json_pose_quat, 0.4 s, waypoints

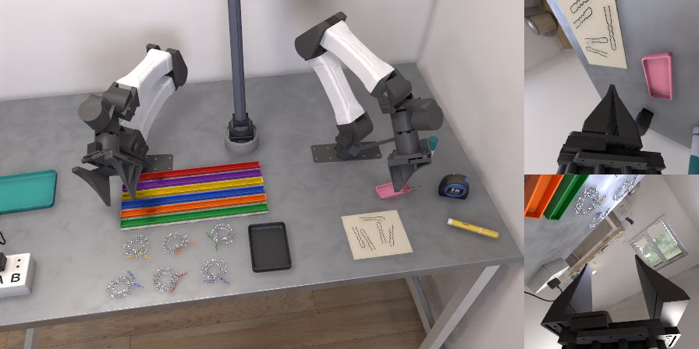R 269 -301 920, 95 3 -32, 13 87 48, 75. L 263 379 879, 61 17 -78, -76 41 -50, 1. Camera 1008 -23 1852, -64 5 -76, 8 100 0
{"right": {"position": [0.269, -0.301, 0.920], "rotation": [0.559, 0.199, 0.788, 0.163], "gripper": 0.075}, "left": {"position": [0.263, 0.379, 0.879], "rotation": [0.317, -0.530, 0.779, -0.106], "gripper": 0.001}}

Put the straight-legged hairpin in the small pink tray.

{"left": {"position": [0.229, 0.384, 0.861], "rotation": [0.257, -0.707, 0.642, -0.147], "gripper": 0.000}}
